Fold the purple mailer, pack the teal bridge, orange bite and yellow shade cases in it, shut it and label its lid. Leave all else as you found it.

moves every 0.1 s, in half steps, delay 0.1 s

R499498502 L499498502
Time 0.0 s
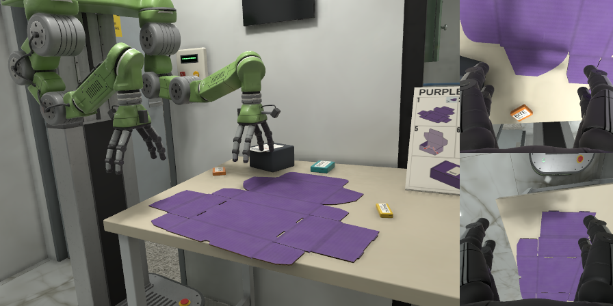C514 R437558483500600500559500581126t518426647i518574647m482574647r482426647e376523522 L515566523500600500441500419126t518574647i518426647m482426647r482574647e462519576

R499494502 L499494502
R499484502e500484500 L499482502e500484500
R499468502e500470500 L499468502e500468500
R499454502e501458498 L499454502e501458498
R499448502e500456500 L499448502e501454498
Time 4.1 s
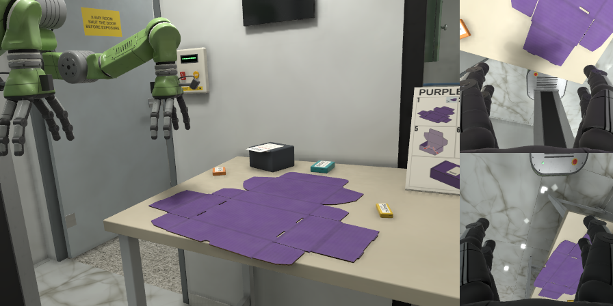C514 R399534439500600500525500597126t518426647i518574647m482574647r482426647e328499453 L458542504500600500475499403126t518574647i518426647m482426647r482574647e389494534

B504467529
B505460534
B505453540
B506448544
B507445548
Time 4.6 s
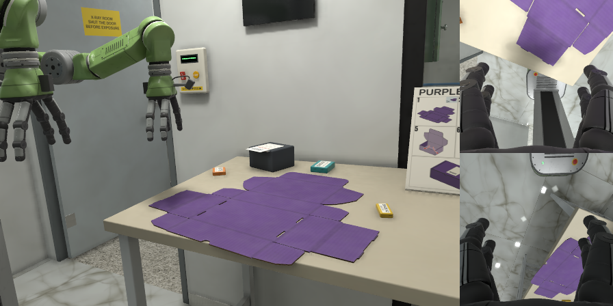C514 R404534426500600500512500599126t518426647i518574647m482574647r482426647e332499434 L454542499500600500488500401126t518574647i518426647m482426647r482574647e383494522

B508442551
B509439553
B509438554
B509438554
B508439553
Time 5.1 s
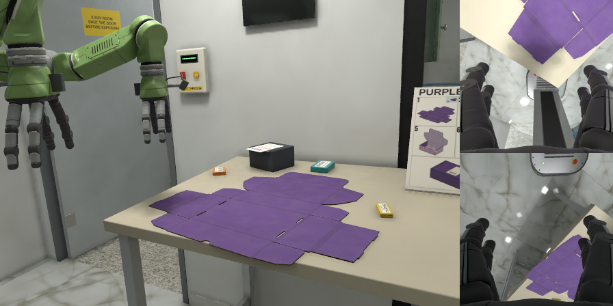C514 R416534410500600500493500600126t518426647i518574647m482574647r482426647e343499404 L451542491500600500507500400126t518574647i518426647m482426647r482574647e376494500

B508441550
B507445547
B507449544
B506455540
B505461534
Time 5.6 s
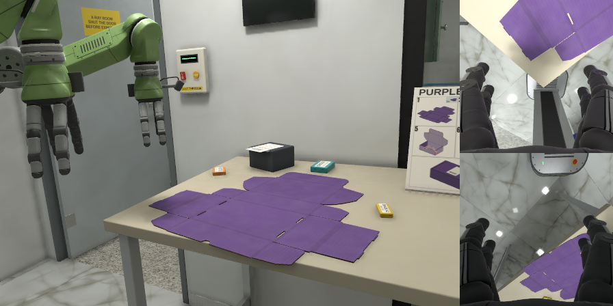C514 R429534396500600500475500597126t518426647i518574647m482574647r482426647e359499377 L449542482500600500525500403126t518574647i518426647m482426647r482574647e374494478

B503468528
B502475521
B502483514
B501492507
B501496505
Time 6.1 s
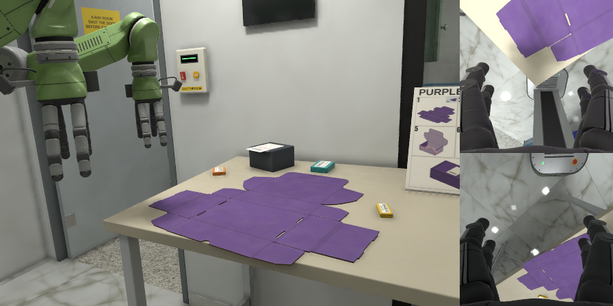C514 R436534391500600500467500594126t518426647i518574647m482574647r482426647e370499365 L449542479500600500533500406126t518574647i518426647m482426647r482574647e374494466

B502491508
B505482515
B508473523
B510464530
B512456537
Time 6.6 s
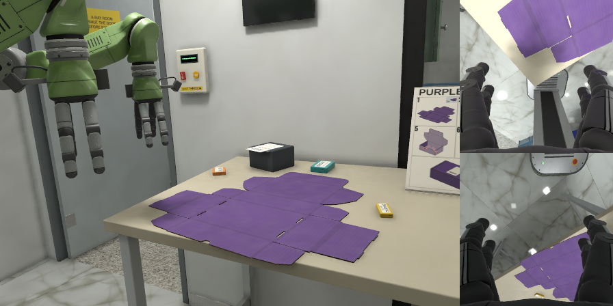C514 R442534391500600499461501592126t518426647i518574647m482574647r482426647e376499360 L449542479500600499539499408126t518574647i518426647m482426647r482574647e376494461

B515450542
B517446546
B518443550
B518441552
B519439553
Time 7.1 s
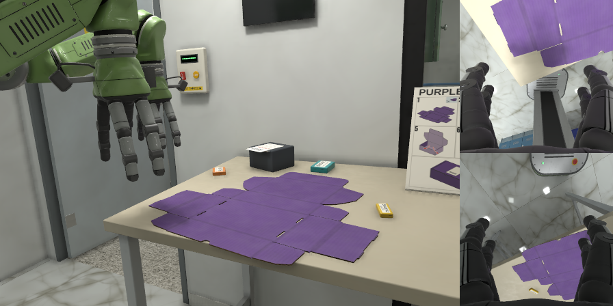C514 R463534384500600500446500584126t518426647i518574647m482574647r482426647e401499344 L455542472500600500554500416126t518574647i518426647m482426647r482574647e384494444

B519439552
B518441550
B517445547
B515450543
B513456538
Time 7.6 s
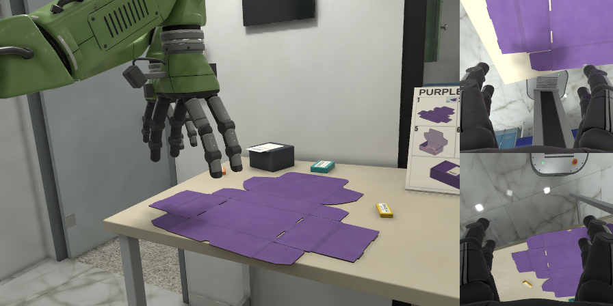C514 R487534381500600500431500573126t518426647i518574647m482574647r482426647e434499331 L462541466500600500569500427126t518574647i518426647m482426647r482574647e398494426

B511462533
B509470526
B506479518
B503488510
hold
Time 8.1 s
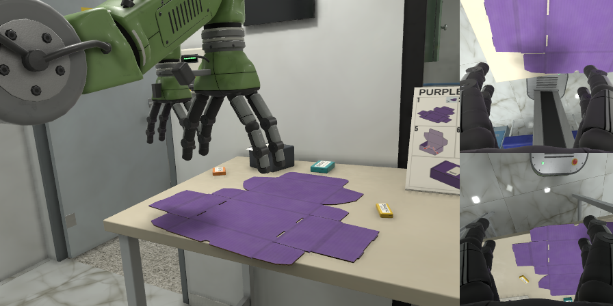C514 R499534383500600500424500565126t518426647i518574647m482574647r482426647e453499326 L466542464500600500576500435126t518574647i518426647m482426647r482574647e407494416

hold
hold
hold
hold
hold
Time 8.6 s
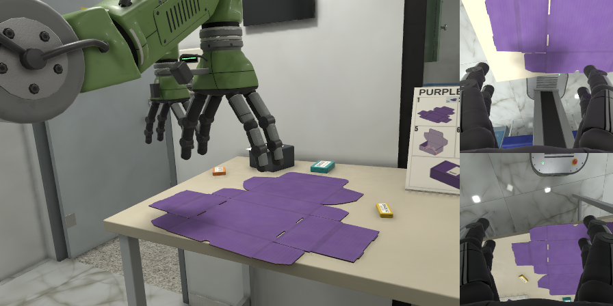C514 R498534383500600500424500565126t518426647i518574647m482574647r482426647e454499326 L465542465500600500576500435126t518574647i518426647m482426647r482574647e408494416

hold
hold
hold
hold
hold
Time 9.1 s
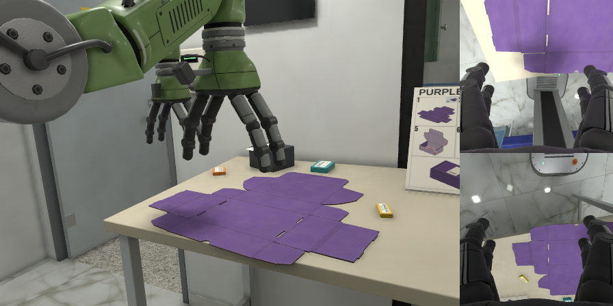C514 R498534383500600500424500565126t518426647i518574647m482574647r482426647e454499326 L466542464500600500576500435126t518574647i518426647m482426647r482574647e408494416

hold
hold
hold
hold
hold
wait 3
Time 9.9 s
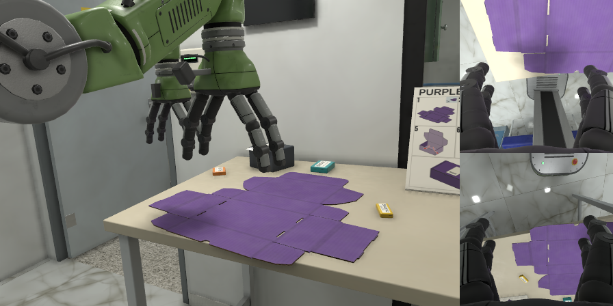C514 R498534383500600500424500565126t518426647i518574647m482574647r482426647e455499326 L466542465500600500576500435126t518574647i518426647m482426647r482574647e408494416

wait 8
R503502505t500502500i500499500m500499500r500501500 L499506504t500498500i500502500m500502500r500498500
R508506512t500507500i500493500m500493500r500507500 L497512510t500493500i500507500m500507500r500493500
Rt500512500i500488500m500488500r500512500 L498510509t500488500i500512500m500512500r500488500
R500502503t500511500i500489500m500489500r500511500 Lt500489500i500511500m500511500r500489500
R498500499t500509499i500490499m500490499r500510499 Lt500491500i500511500m500511500r500489500
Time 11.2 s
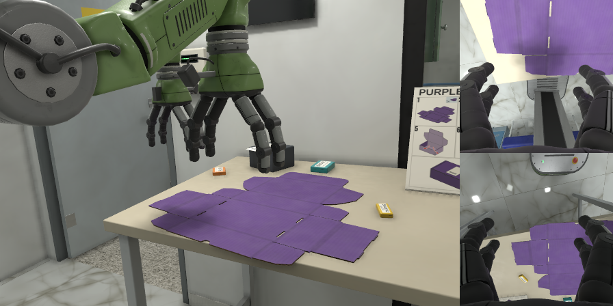C514 R500535385500600500424500565113t518435647i518565647m482565647r482435647e456500328 L466544466500600500576500435113t518565647i518435647m482435647r482565647e408495417

Rt500506500i500489500m500489500r500511500 Lt500494500i500511500m500511500r500489500
Rt500505500i500489500m500489500r500511500 Lt500495500i500511500m500511500r500489500
Rt500505500i500488500m500488500r500512500 Lt500495500i500511500m500511500r500489500
Rt500506500i500489498m500489498r500511498 L498498499t500494500i500511498m500511498r500489498
R497500497t500507500i500489493m500489493r500511493 L497498497t500492499i500511493m500511493r500489493
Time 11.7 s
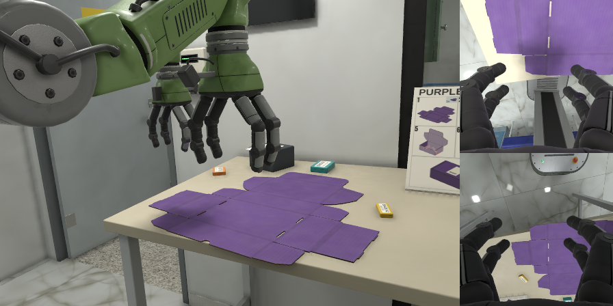C514 R500535385500600500424500565087t518446647i518549647m482549647r482451647e456500328 L465543466500600500576500435088t518555647i518451647m482451647r482549647e408495417

Rt500508500i500488487m500488487r500512487 Lt500492499i500512488m500512488r500488488
Rt500509498i500488486m500488486r500512486 Lt500491498i500512486m500512486r500488486
Rt500509494i500489490m500489490r500511490 Lt500491495i500511490m500511490r500489490
Rt500509491i500489495m500489495r500511495 Lt500491492i500511495m500511495r500489495
Rt500510488i500490499m500490499r500510499 Lt500490488i500510498m500510498r500490498
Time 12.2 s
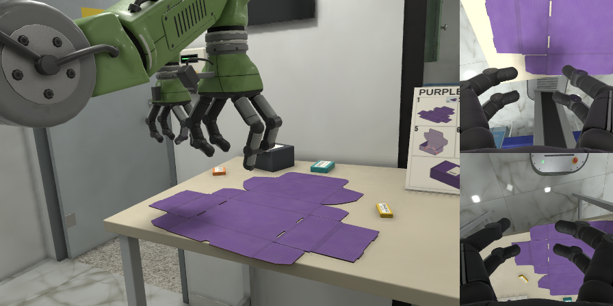C514 R500535384500600500424500565055t518459643i518530631m482530631r482470631e456500327 L465543466500600500576500435055t518541643i518470632m482470632r482530632e408495416

Rt500511489i500489499m500489499r500510499 L495504503502500501500t500489489
Rt500510493i500495500m500495500r500505500 L488510511506502505500t500491492i500506499m500506499r500494499
Rt500508497i500496500m500496500r500504500 L482518519512502507500t500493497i500505500m500505500r500495500
Rt500508499i500498500m500498500 L474528525515504510500t500494499
Rt500506500r500502500 L465534533520506514500t500495500
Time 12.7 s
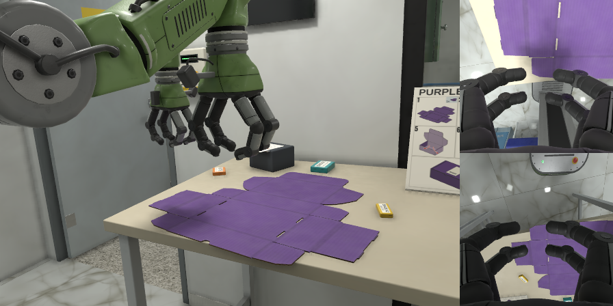C514 R500535384500600500424500565030t518474631i518519631m482519631r482480631e456500327 L462547469496600506575507434031t518527631i518480631m482480631r482520631e408496416

Rt500505500 L455538541526506516500t500492500
Rt500505500 L450540547530508520500t500494500
Rt500502498i500496498m500496498r500504498e500498500 L443540552533512525500t500499499i500502499m500502499r500498499e484536484
Rt500501500i500499500m500499500r500501500 L438536555538516529500t500498498i500506497m500506497r500494497e480542480
Rt500501500i500501500m500501500 L434534557541520532500t500500499i500501500m500501500r500499500e474542475
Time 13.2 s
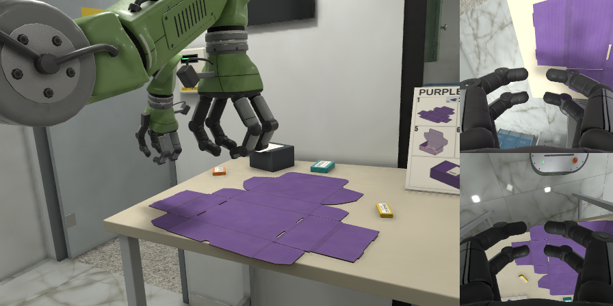C514 R500535384500600500424500565020t518481630i518517630m482517630r482483630e456500327 L449557483479593532565537434021t518520630i518482630m482482630r482518630e404503413

Ri500502501m500502501r500498501e502500501 L434526557543526533500t500498501i500499501m500499501r500501501e469540471
Re500498500 L437520554544530537500e465542468
Rr500499500 L442512548546536541500e460544464
Re502500501 L452504538546542544500i500499500m500499500r500501500e452544457
L467498527545548546500e446538455
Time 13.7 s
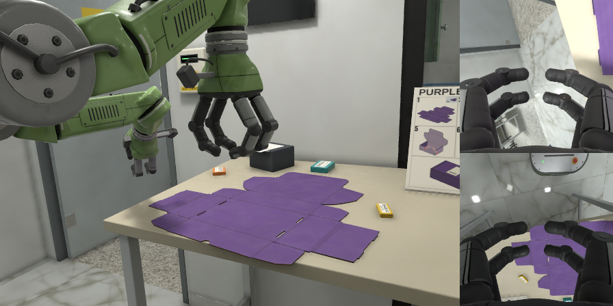C514 R500535384500600500424500565020t518482631i518518630m482518630r482482631e456500327 L432562499466562571527578444019t518518631i518483631m482483631r482517631e396514406

Re500498500 L483494514543556549500e443534452
L502496501536560551500e442530451
L521496491529564553500
Re500500500 L536496488523566553500e454518459
L547494487520566554500e461514465
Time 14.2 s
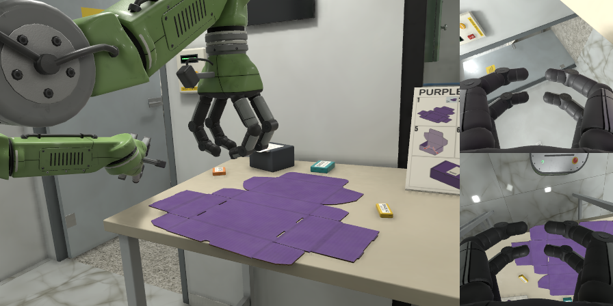C514 R500535384500600500424500565020t518482631i518518630m482518630r482482631e456500328 L433560502494525597463590475020t518518631i518482631m482482631r482518631e382522394

L555494484517564554500e472508471
Re500500500 L558496478519562555500e478508474
L558500468520562554500e481506473
L560502456522564552500e485502474
Re500498500 L567498449522566542500e490506478
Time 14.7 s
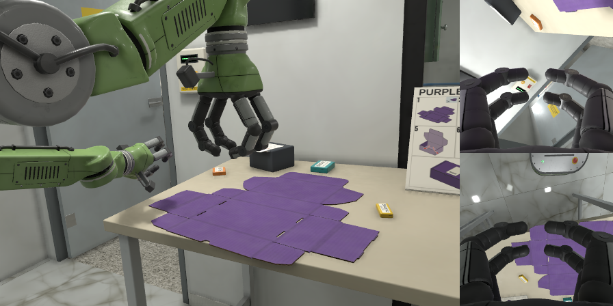C514 R500535384500600500424500565020t518482631i518518630m482518630r482482631e456500328 L450560495540517590423559523020t518518631i518482631m482482631r482518631e375525387

L581488448518564528500
L598474446513564516500
L606466445503564505500e520510520
L603466443493560505500e525510529
L589474444487556510500e529510534
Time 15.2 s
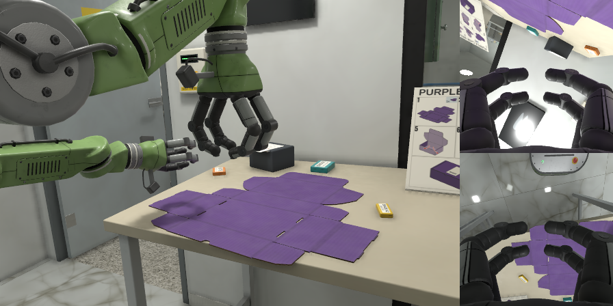C514 R499535384500600500424500565020t518482631i518518630m482518630r482482630e456499327 L475555480580519557441541570020t518518631i518482631m482482631r482518631e376526386

Re500500500 L571486447484550516500e532510537
L550498453484542523500e532506537
L532508462483534530500e533502538
Re500500500 L515514473483526536500e532502537
L499516483483520538500e532500537
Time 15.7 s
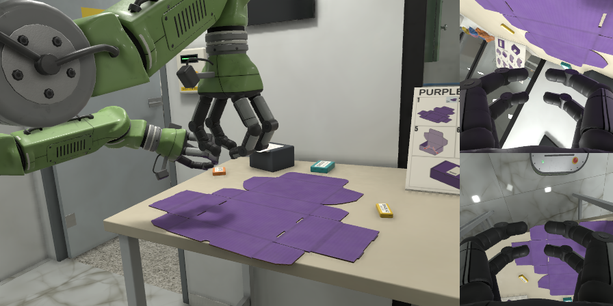C514 R500535384500600500424500565020t518482631i518518630m482518630r482482630e456500328 L490555466589542520462543582020t518518631i518482631m482482631r482518631e383528395

L487516494487512541500e530498536
Re500500500 L475516505491506542500e530500533
L467512514492500540500e528496532
L462508520495494540500e527494530
L459504523496490539500e527494527
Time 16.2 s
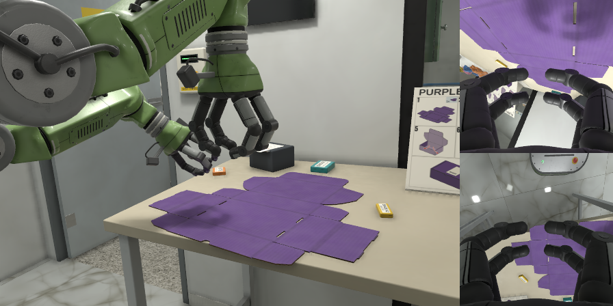C514 R500535384500600500424500565020t518482631i518518630m482518630r482482631e456500328 L484561467569572509452536580020t518518631i518482631m482482631r482518631e390528403

Re500498500 L457498526499488536500e523496525
L456494528501486533500e520494522
L458492528501486530500e520492522
L463490526502486525500e520494520
L465488523503486524500e517496517
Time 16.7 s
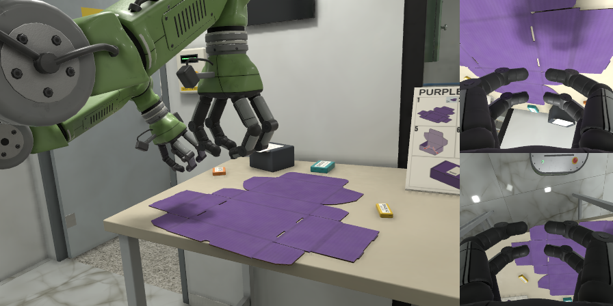C514 R500535384500600500424500565020t518482631i518518630m482518630r482482630e456500327 L472561474543589515435519573020t518518631i518482631m482482631r482518631e395527409

L470486520503488518500e514496514
L477488515504490514500e511496512
L483490511504494511500e508496506
L486492507502496507500e506496505
Le503498503
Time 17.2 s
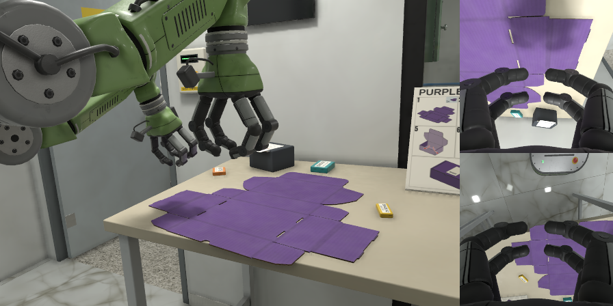C514 R500535384500600500424500565020t518482631i518518630m482518630r482482631e456500327 L465559479529593521427507568020t518518631i518482631m482482631r482518631e398526412

hold
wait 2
R501500496498498499500
R505504494498494496500
R512508492495490493500
R517512489492486491500
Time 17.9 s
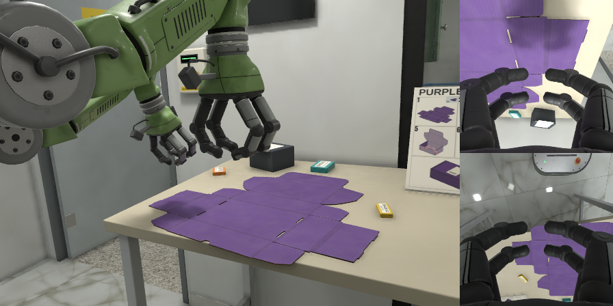C514 R501536384502600499422502563020t518482631i518518630m482518630r482482630e456500327 L465559479528594521426507567020t518518631i518482631m482482631r482518631e399526412

R523514485491480489500
R528516482489476485500
R535518480487472484500
R541520479484466482500
R545520480481462479500
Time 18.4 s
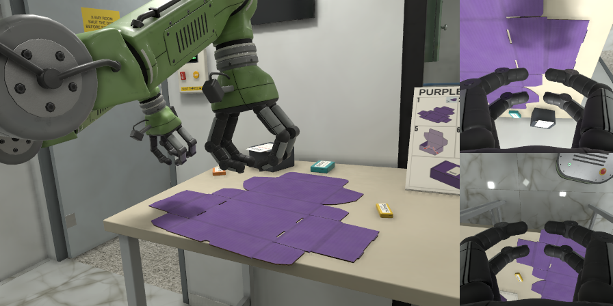C514 R509540379515598490412518543020t518482631i518518631m482518630r482482630e456502327 L465559479528594521426507567020t518518631i518482631m482482631r482518631e399526412

R549518481478458476500e497508495
R554516483475454477500
R558516486474450475500
R560514493469446474500
R562508500466442472500
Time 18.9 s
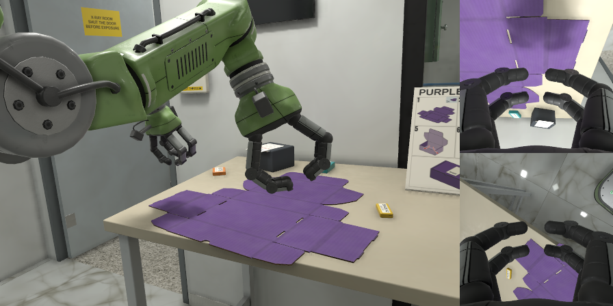C514 R525545375541589480409541497020t518482631i518518631m482518631r482482630e455506327 L465559479528594521426507567020t518518631i518482631m482482631r482518631e398525412

R565506507463438472500
R561504517462434471500
R558502528458432470500
R553500539455430467500
R546498551453426466500e495526491 Le500498500
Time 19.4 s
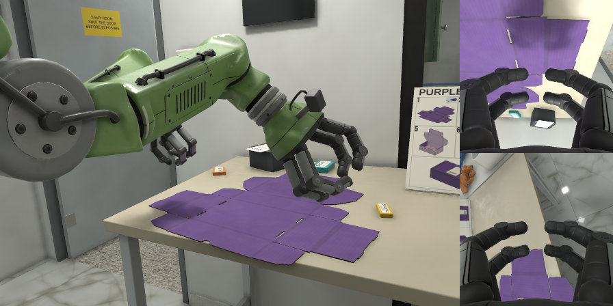C514 R543546380572567485443547432020t518482631i518518631m482518631r482482630e455510326 L465559479528594521426507567020t518518631i518482631m482482631r482518631e398525412

R535498564451424464500e493528489 Le500496500
R526498572450426463500e495524491 Le505504504
R520500572450428460500e495522493 Le502500501
R513502571449430458500e494522492 Le505504504
R504504574451432456500e494522495 Le502500501
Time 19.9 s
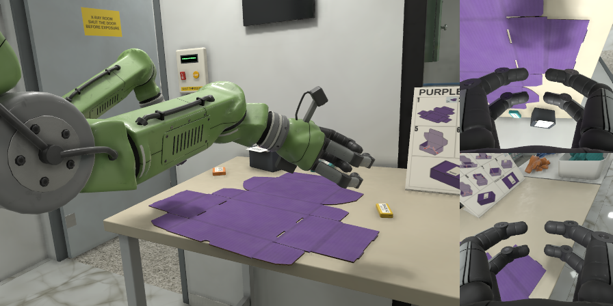C514 R553545399591539516513511401020t518482631i518518631m482518631r482482630e454516324 L465559479528594521426507567020t518518631i518482631m482482631r482518631e398525412

R491508576451432456500e494522495 Le500496500
R475516576452432454500
R461518574455432451500
R451510577458434447500
R446478586466434440500
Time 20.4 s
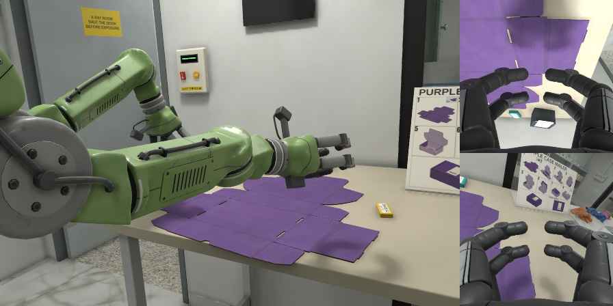C514 R547548421580518558559454433020t518482631i518518631m482518631r482482630e453521324 L465559479528594521426507567020t518518631i518482631m482482631r482518631e398525412

R443448590473434436500
R436440585476436433500
R429452576474438434500
R422468568472438437500
R416482560469440440500
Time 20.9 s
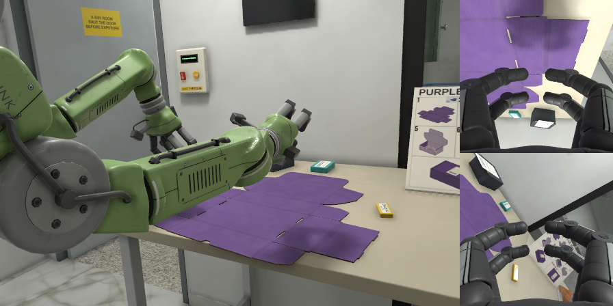C514 R529536445540502591540410484020t518482631i518518631m482518631r482482630e455526327 L465559479528594521426507567020t518518631i518482631m482482631r482518631e398525412

R418494548468442442500
R426510535463444445500
R441526521460450448500
R458538504457456451500
R475544489456460453500
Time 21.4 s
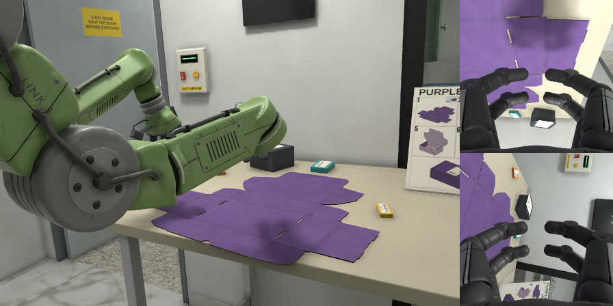C514 R509540455498525597488404524020t518482631i518518631m482518631r482482630e461525334 L465559479528594521426507567020t518518631i518482631m482482631r482518631e398525412

R491548479454466456500
R504546470454472459500
R517542462454476461500
R526536457456480466500
R534528453457484467500
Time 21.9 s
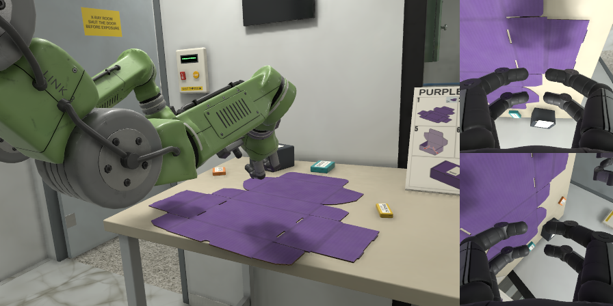C514 R509554447491564576444433550020t518482631i518518631m482518631r482482630e466522340 L465559479528594521426507567020t518518631i518482631m482482631r482518631e398525412

R540522453460488469500
R541516451462492473500
R540508453465494476500
R537504456470496477500
R535500459473498480500
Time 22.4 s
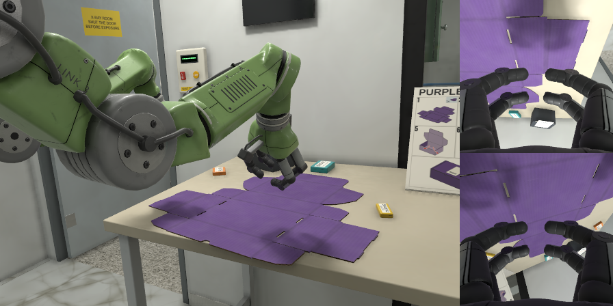C514 R521559434504587549426470560020t518482631i518518631m482518631r482482630e469519344 L465559479528594521426507567020t518518631i518482631m482482631r482518631e398525412

R531496463476500485500
R526494469479500488500
R521496475485500490500
R513496482489500491500
R507496488494500495500
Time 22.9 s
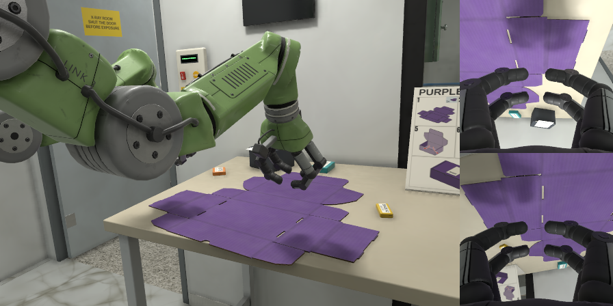C514 R528559425515593533423491563020t518482631i518518631m482518631r482482630e471517346 L465559479528594521426507567020t518518631i518482631m482482631r482518631e398525412

R502496494497500497500
hold
hold
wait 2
R470520496491500505500e496492502 L484516484492500504500e494492495
R443542494482498509500 L473534470483500504500
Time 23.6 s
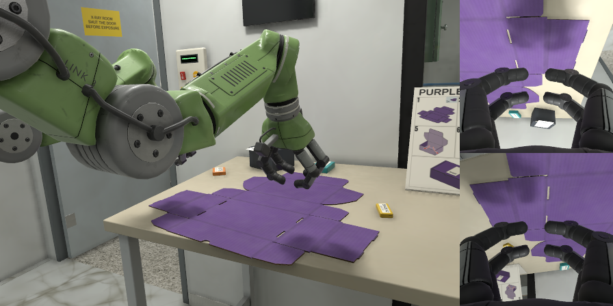C514 R529559424517594530423494563020t518482631i518518631m482518631r482482630e471517346 L465559479528594521426507567020t518518631i518482631m482482631r482518631e398525412

R433550493480498512500 L468540463481498505500
R432550490480498512500 L467540462481498505500
R434550492480498512500 L467540465479500506500
R438556493480498512500 L470542464479500506500
R456562497480498512500 L473546467481500505500
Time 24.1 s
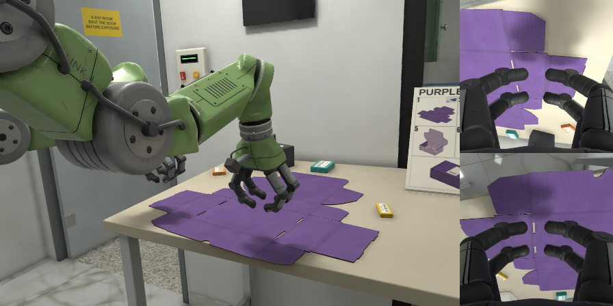C514 R512572421508599513422498563020t518482631i518518631m482518631r482482630e468516347 L457569470523597505425515565020t518518631i518482631m482482631r482518631e394525408

R473568498480498512500 L476548472481500505500
R487564497488500508500 L483554483479500506500
R497552497 L492554494481500505500
R500542497 L497534497
R498534499 L498510496497500500500
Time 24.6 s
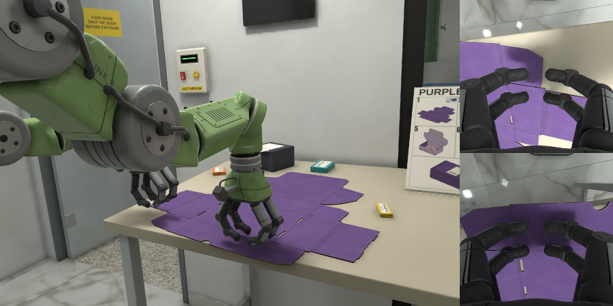C514 R505589421500600499422500562020t518482631i518518631m482518631r482482630e470518353 L452583464519597486424523561020t518518631i518482631m482482631r482518631e394525410

R498524496
hold
hold
Rt500501501i500497500m500497500r500503500
Rt500504499i500494498m500494498r500506498
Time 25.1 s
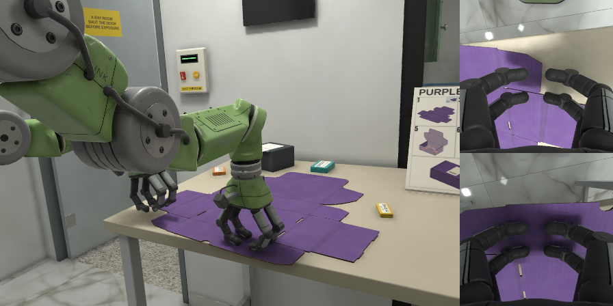C514 R505591421500600501422500562019t518482629i518518629m482518629r482482629e470518354 L451584463519597485424524561020t518518631i518482631m482482631r482518631e394525410

Rm500493498r500507498
Ri500495499r500505499 L503500503
Rt500501502i500498501m500498501r500502501 L505500504
Rt500499503i500501502m500501502r500499502
Rt500498503i500502503m500503503r500497503 L501500498
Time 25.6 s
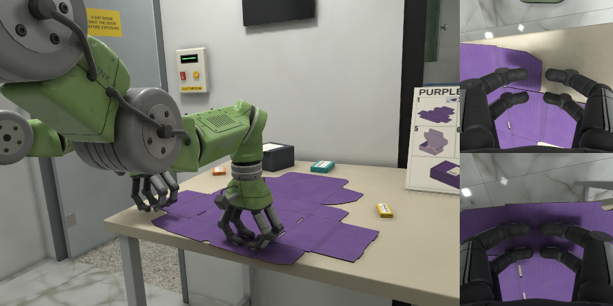C514 R506592421500600500422500562010t518486626i518512626m482511627r482488627e470518354 L452585464519597485424524561020t518518631i518482631m482482631r482518631e395525411

Ri500503503m500504503
Rt500497503i500504503r500496503
Rm500505503 L500506500
Rr500495503 L503518500
Rt500497504i500505504 L503526500
R498518493 L503526500
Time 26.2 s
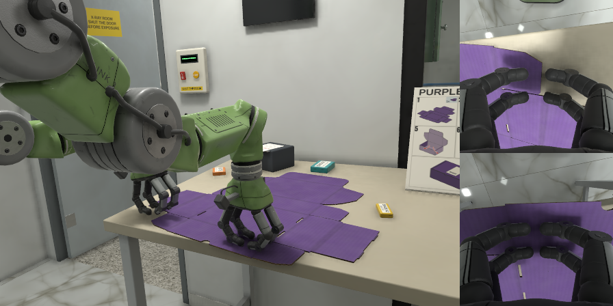C514 R506592421500600500422500562010t518486627i518512627m482512627r482488627e470518354 L452587463519597485424524561020t518518631i518482631m482482631r482518631e395526411

Rm500505504 L505520497
Rm500505503 L512510492
L518506484
Rm500505503 L520506483
Rr500496503 L516506484
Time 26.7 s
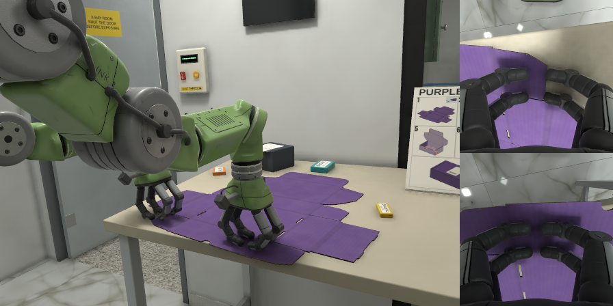C514 R506592421500600500422500562010t518486627i518512627m482513627r482487627e470518354 L454590462518597486424523561021t518519630i518482631m482482631r482519630e396526411

Rt500496503 L513508488
L509502492t500496500
Ri500505503 L506492492t500496499i500503499m500503499r500496499
L505482494t500493498i500506498m500506498r500493497
L508474494t500492496i500507497m500507497r500490495
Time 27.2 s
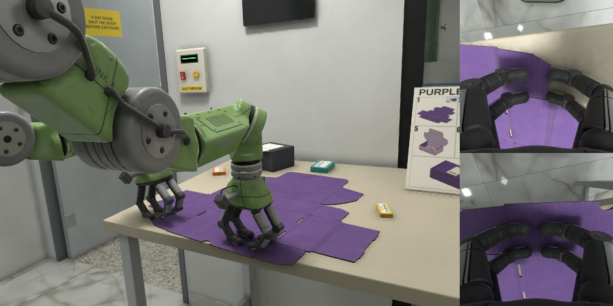C514 R506591421501600500422500562012t518485627i518512627m482514627r482486628e470518354 L455589461518597486424523561023t518522632i518483630m482483630r482522632e396526411

L512470492
L517468489t500494497i500502499m500502499r500493497
L523468482t500496499i500499501m500499501r500496499
L528466479t500498500i500497501m500497501r500498500
L536468473500500503500t500499501r500499501
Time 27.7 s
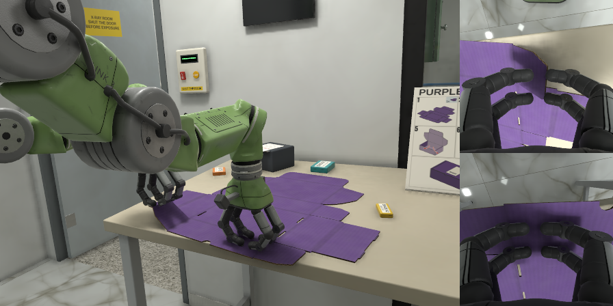C514 R506591421501600500422500562012t518485627i518513627m482514628r482485628e470518354 L457580460518597486424523561014t518518629i518488628m482488628r482519629e396525410

L543474468505500509500i500497501m500497501r500500501
L546492463507500511500t500498501i500497501m500497501r500499501
L546516463505500509500t500499501
L544530464500500503500i500498501m500498501r500501503
L540532465491500492500
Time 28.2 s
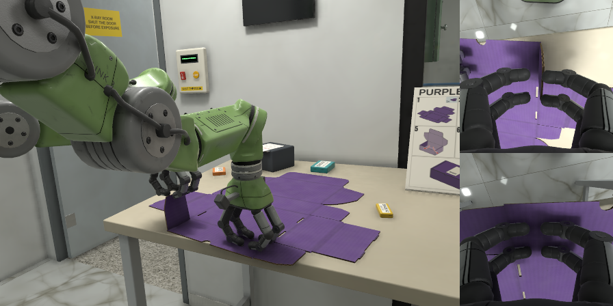C514 R506591421501600501422500562013t518485627i518513627m482514628r482485628e470518354 L467574452512599492423514562012t518512624i518484630m482484630r482513624e401522410

L534536469483502483500r500506507
L536518476481500476500t500503503i500498501m500498501r500502502
L529518478481500476500
L523524482485500480500t500501501
L516530487490500487500
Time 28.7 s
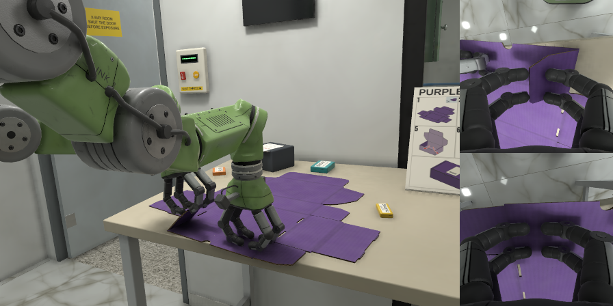C514 R506591421501600501422500562013t518485627i518514627m482514628r482486628e470518354 L477581444527594477427535558020t518518631i518482631m482482631r482518630e401524409

L509536492495500493500
L505530497
L501516498
hold
hold
